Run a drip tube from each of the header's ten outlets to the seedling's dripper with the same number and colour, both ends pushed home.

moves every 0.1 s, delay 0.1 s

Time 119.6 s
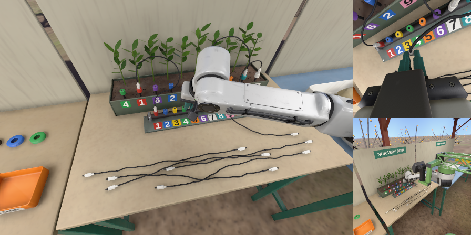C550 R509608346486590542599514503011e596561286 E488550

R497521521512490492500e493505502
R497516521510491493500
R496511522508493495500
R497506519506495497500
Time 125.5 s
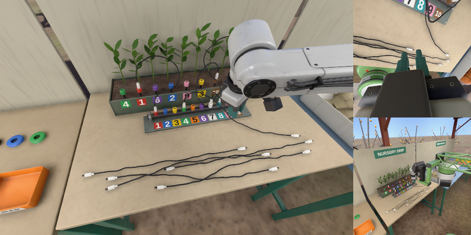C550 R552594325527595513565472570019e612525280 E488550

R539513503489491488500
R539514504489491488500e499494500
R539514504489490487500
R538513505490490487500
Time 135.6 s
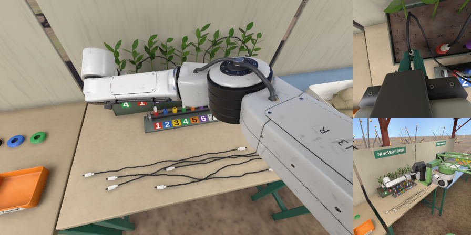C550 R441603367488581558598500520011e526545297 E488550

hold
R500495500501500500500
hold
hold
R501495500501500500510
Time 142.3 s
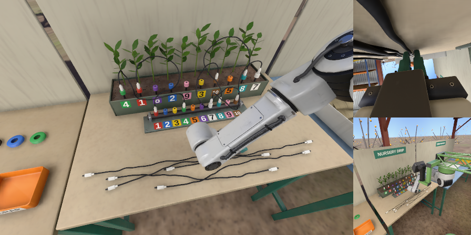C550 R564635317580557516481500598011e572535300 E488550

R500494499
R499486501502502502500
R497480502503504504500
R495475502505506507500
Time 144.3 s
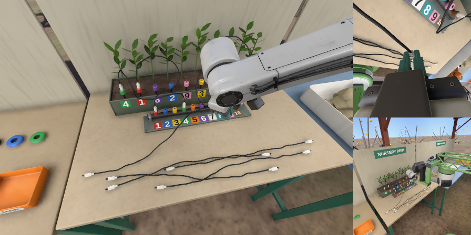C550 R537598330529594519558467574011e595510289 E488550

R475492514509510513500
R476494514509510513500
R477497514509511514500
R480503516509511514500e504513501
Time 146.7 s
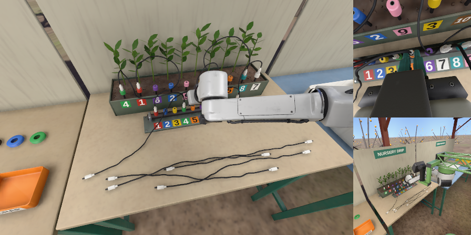C550 R517616362489582557598500520011e597550288 E488550

R500502500501500500500
R500505499
R500507499501500500500
R501507500
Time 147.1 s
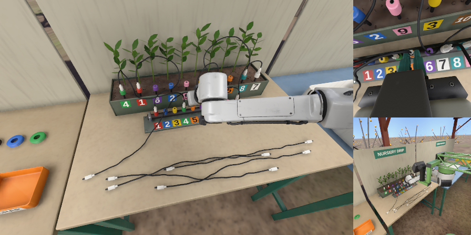C550 R517618361489581557598500520011e597552288 E488550

R501508500499500500500
R500510500
R500515499497500500500
R500520499496500499500e494505502
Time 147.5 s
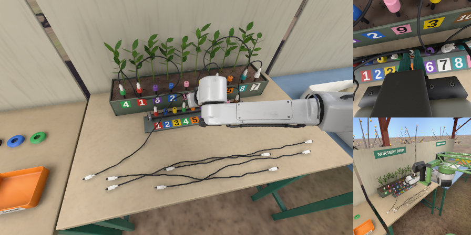C550 R517620362488581558598500520011e597554288 E488550

R501524499e494505502
R501527499495500499500
R501525499
hold
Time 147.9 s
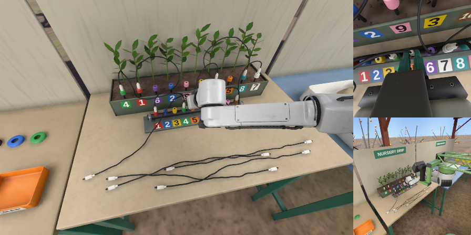C550 R517622362488581558598500520011e597555288 E488550

hold
R501520498
R501508499497500499500
R501497499499500500500
R500494499500500500500
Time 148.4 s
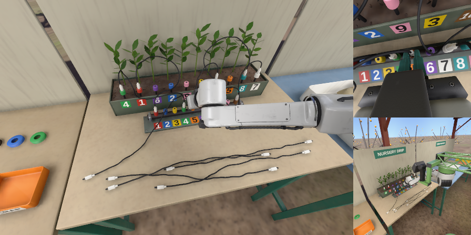C550 R517621362488581558598500520011e597554287 E488550

hold
hold
R500494499500500500510
R500494499501500500508
hold
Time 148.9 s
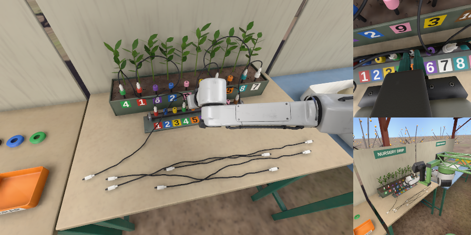C550 R517621362488581558598500520015e597554287 E488550

hold
R501498499
R501496497
R502490493499501500500e504491500
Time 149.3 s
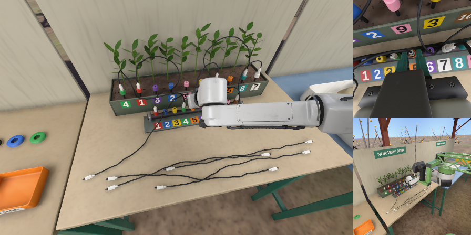C550 R518619361488580558598500520019e598554287 E488550

R503481486497502501500e510484498
R504472478495503502500e514480496
R505464472493505504500e515477495
R504460469491507505500e514474495
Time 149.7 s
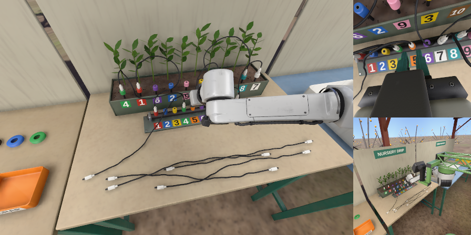C550 R519608353488584554599504516019e603546286 E488550

R500462467488509506500e511475496
R494468466487509507500e506480498
R486479466486509508500e500488501
R480487467486510508500e493496505
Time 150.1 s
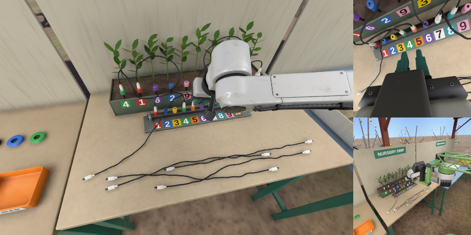C550 R517595339485590540599516501019e606538285 E488550

R475492467485511508500e488501508
R472495467485511508500e486503509
R472495468485510508500
R472495468485510508500
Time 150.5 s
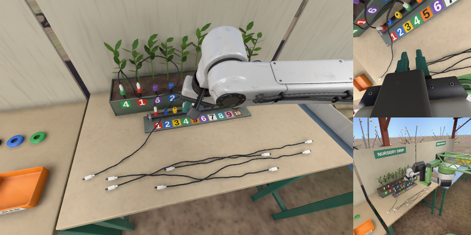C550 R506592325479595523595525482019e601539288 E488550

R471498470485510508500
R469502473486510508500
R467506479486510508500e481515508
R466510483486511508500e481517507
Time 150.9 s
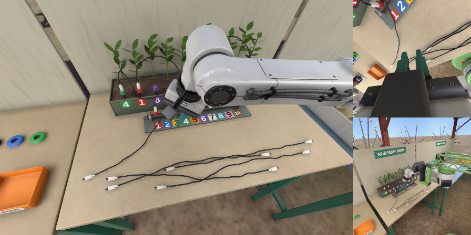C550 R493593314470595507588530462019e594545291 E488550

R464513485485511508500e480521506
R464514486485510508500
R464514487486510508500
R464514487486510508500
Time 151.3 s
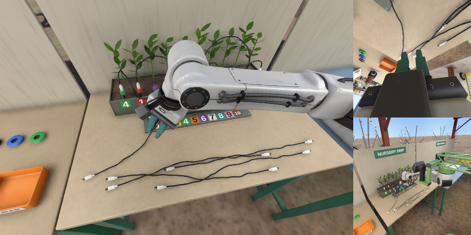C550 R478599308460591492577529443019e585554293 E488550

R464514487486511509500
R464514487486511509500e481525498
R465515488486510508500
R465516488486510508500
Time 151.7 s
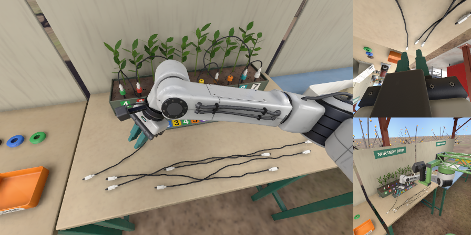C550 R461606302446582479562522425019e577565293 E488550

R467519489486511508500
R469522489486511508500
R470524490486511508500
R471524490486510509500e486531485
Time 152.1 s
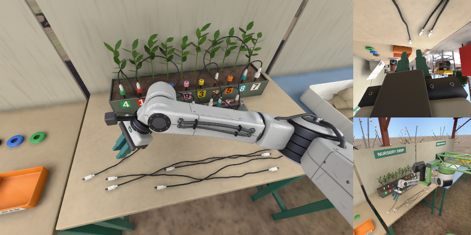C550 R449614298435571474549513414019e569579288 E488550

R473523491487510508500e487528484
R475522492488509507500e487526484
R481516494491507506500e490520487
R488511495494505504500
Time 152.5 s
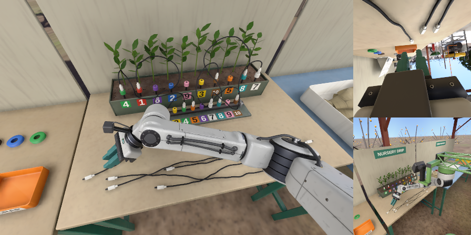C550 R439623294424558471536501407019e564589282 E488550

R494504498
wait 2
R501500500
hold
R496502498
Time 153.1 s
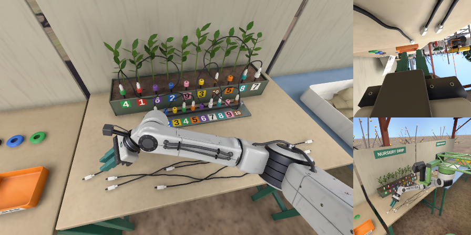C550 R438624294423557471535500406019e563591280 E488550

R487505495500499500500
R478509491500498500500
R471512489500497500500
R471513489e472499501
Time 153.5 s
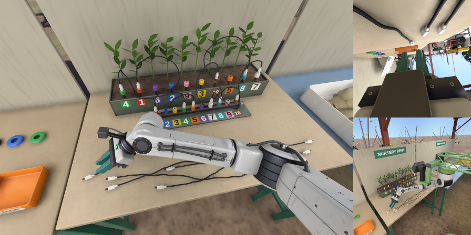C550 R429628291424558469538500407019e555592281 E488550

R476514491500498500500e477499500
R484513494e483501499
R491512496e490503497
R496508498e496503497
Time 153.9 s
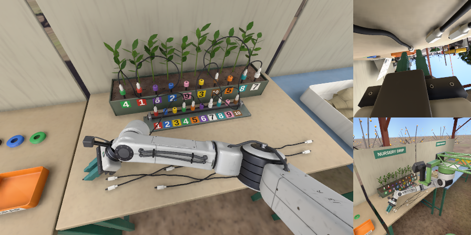C550 R422633288425558468539500408019e548592280 E488550

Re499501499
hold
hold
R500501500500500500481
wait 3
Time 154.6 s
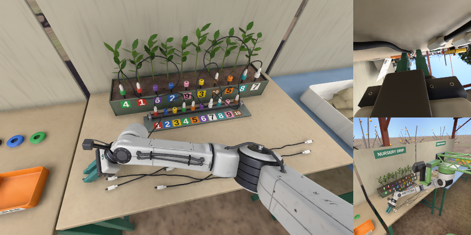C550 R422634288425557468539500408019e547592280 E488550

hold
hold
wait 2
R500498499
R501493500
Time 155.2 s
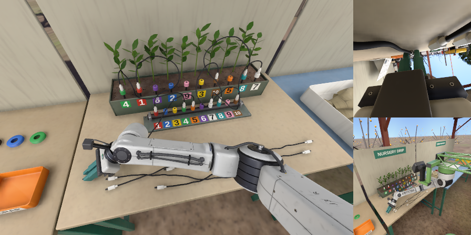C550 R422634288424557468539500408011e547592280 E488550

R506484503502499499500
R515476508505497498500
R524470512508495496500e518479516
R533466516510493494500e523472520
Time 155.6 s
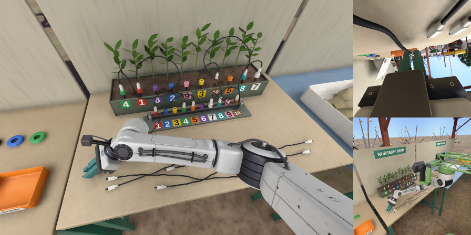C550 R426627290427560469542504409011e552587284 E488550

R539465519511491493500e525468520
R541465521512490493500e525467518
R541465521512490493500e525465516
R541465521512491493500e524464515
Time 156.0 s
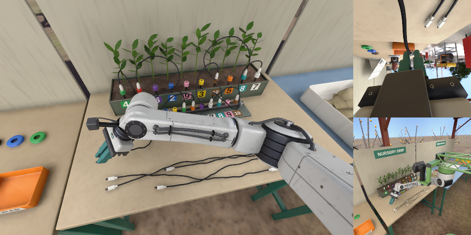C550 R444611300438573472555515418011e563574292 E488550

R541465522512491493500e524464512
R541465522512490493500e523464510
R543469523512490493500e523465507
R545475524513491493500e526470503
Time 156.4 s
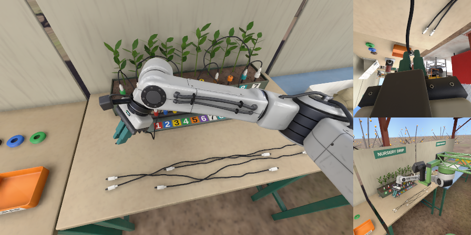C550 R459598308447582478565522428011e573559296 E488550

R548482526513491493500e528475499
R550490526512491493500e529479496
R551493527512491493500e528482494
R552495528512491493500e529484492
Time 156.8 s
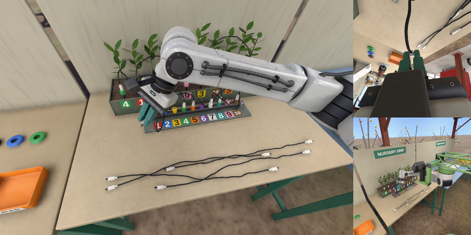C550 R482592320459591489577528443011e585550294 E488550

R552495528512491493500e530484490
R553495528512491493500
R552493528513491493500
R552494528513491493500
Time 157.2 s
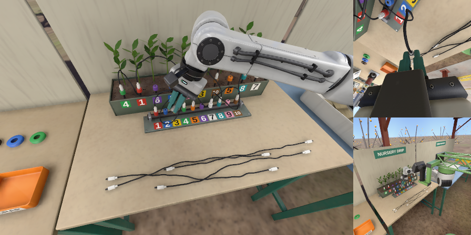C550 R501590330468595499586529457011e597545290 E488550

R552494528513491493500e526488486
R552494528513491493500e527487484
R552493528513491493500e523490485
R552493529512491493500e522493484
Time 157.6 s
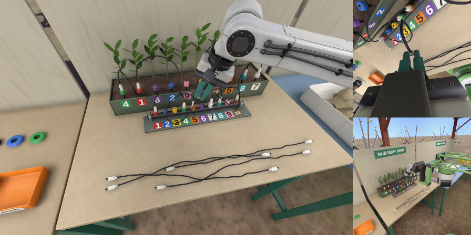C550 R523587342476596514593527475011e608540283 E488550

R552493529512491493500e522493483
R551493529513492494500e521494483
R551492528513492494500e520497482
R551493528513491493500e517498484
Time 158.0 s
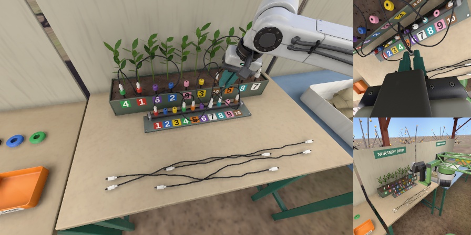C550 R545584355482594528597521491011e616537276 E488550

R546496529512491493500e513500487
R538501531512492494500e509504490
R525507534511493494500
R511514536511493494500
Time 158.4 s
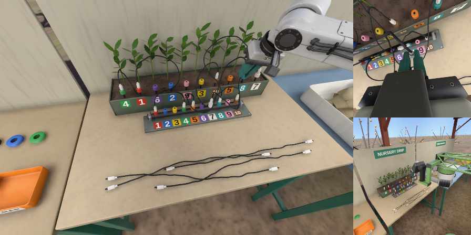C550 R563583367487590542599512506011e620539273 E488550

R499521537510493495500
R494523537509494496500e481516516
R493522534507495496500e481513514
R493520528506497497500e482512513
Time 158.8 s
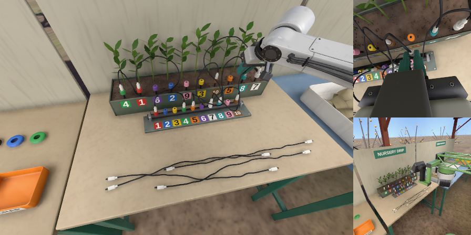C550 R563592383488585552599503517011e613545279 E488550

R494516520504498499500
R496510513502499500500
R498505507501499500500
R498502503
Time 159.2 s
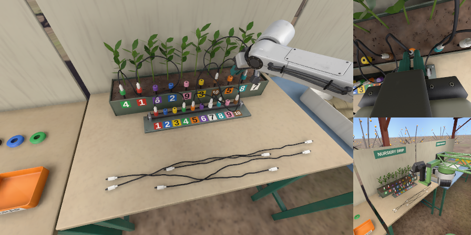C550 R562598391488582556598500520011e608548282 E488550

hold
hold
hold
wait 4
R499502499502501500500
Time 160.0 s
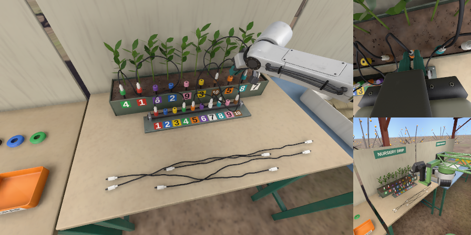C550 R561598391488582556598500520011e608549282 E488550

R499504499
R500506499
R500507500
R500509500
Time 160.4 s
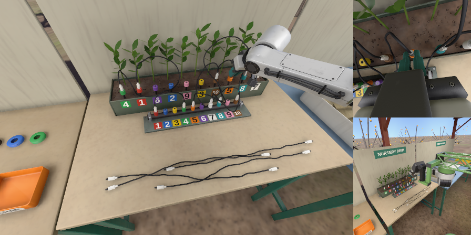C550 R561601391489581558598500519011e608551281 E488550

R500511499499500500500
R500515499497500499500
R500519499496500499500
R500523499495500499500
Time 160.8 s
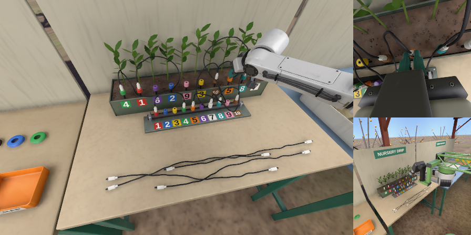C550 R561603391489581557598500520011e608552282 E488550

R500526499e493504505
R500523498
hold
R500523498
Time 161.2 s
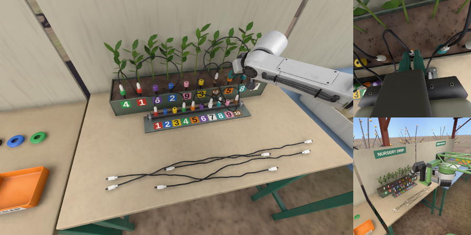C550 R561603392489581558598500520011e608552282 E488550

R500521498
R500509499497500500500
R500498499499500500500
R500495499500500500500
hold
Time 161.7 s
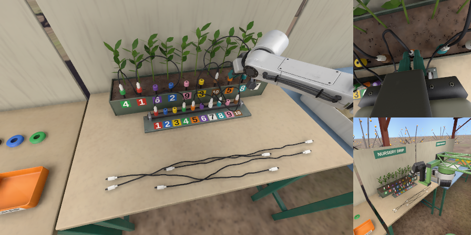C550 R561602391489581558598500520011e608552281 E488550

hold
R500495499500500500510
R500495499500500500508
hold
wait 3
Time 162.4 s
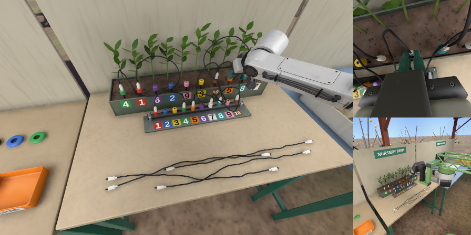C550 R561602391489581558598500520019e608551281 E488550

R500499499
R500496497
R501490493
R503481486498498498500
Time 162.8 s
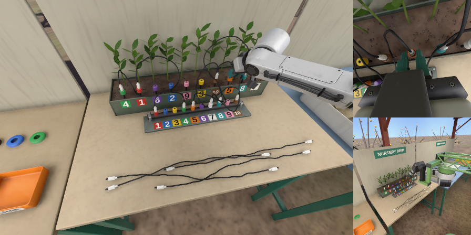C550 R561600390489581558598500520019e609551280 E488550

R505473479496496495500e514474494
R506469473494493492500
R506471469492491490500
R506480467491490488500
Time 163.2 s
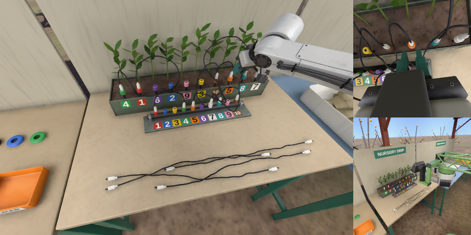C550 R564589381492585552596493527019e615539277 E488550

R506490467490490487500
R506499467490490487500
R505503467490489487500e504478496
R505505467489489487500
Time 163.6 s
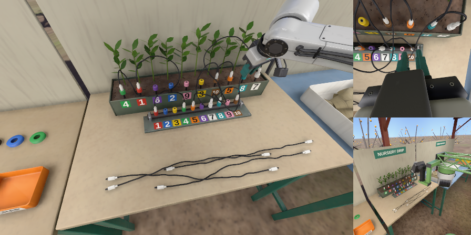C550 R566586367501592540589481542019e618530275 E488550

R505504468489490487500
R505505468490490487500
R506503468490489487500
R506503467490489487500e498483499
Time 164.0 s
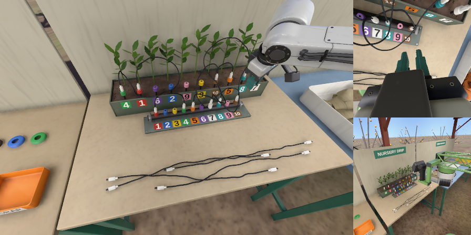C550 R569589352515595526574471561019e618525274 E488550

R505503468490490487500e496481500
R505502468490490487500
R505502469490490487500
R505505469490489487500
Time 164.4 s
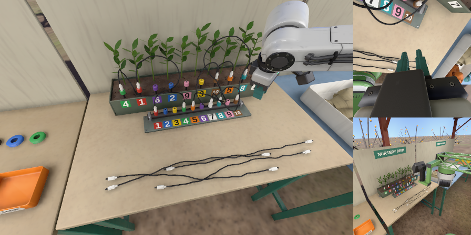C550 R571589340528594517560468573019e617517274 E488550

R504508471490489487500
R502512473490490487500
R499517476490490487500
R497521478490490487500
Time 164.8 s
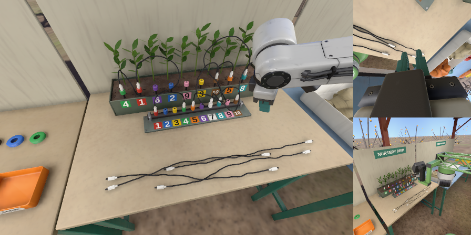C550 R572594327546588509539471587019e614516277 E488550

R497522479490490487500e481504517
R497522480491489487500
R497523480491489487500
R497525481490490487500
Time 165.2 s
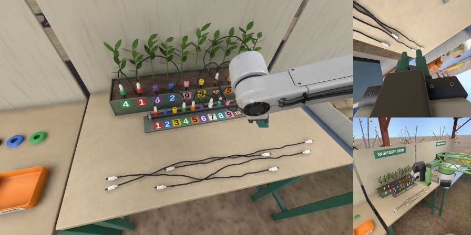C550 R571602319559580506522476595019e606519284 E488550

R497526484490490487500
R497527486490490487500
R497528487490490487500
R497527489491490488500
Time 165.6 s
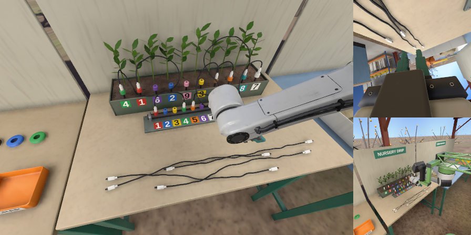C550 R570614313573569505504488599019e595528292 E488550

R497525490492491489500
R498519492494493492500
R498512495496495495500e485510506
R500505497
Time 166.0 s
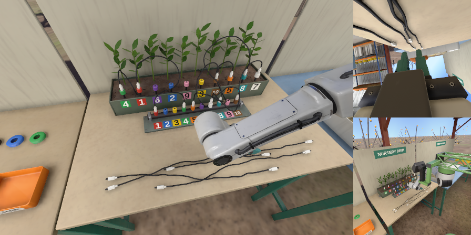C550 R569623309581558508492499600019e587535295 E488550

hold
R500500499500500500500
hold
hold
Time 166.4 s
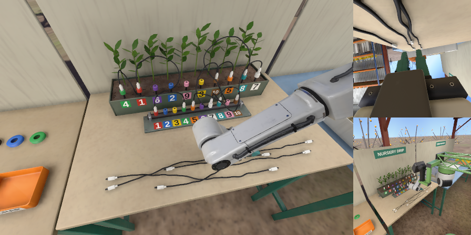C550 R568624309582557508490500600019e586536296 E488550

R507502501498500500497
R514505502495500500500
R523508503493499499500
R527509503492498499500
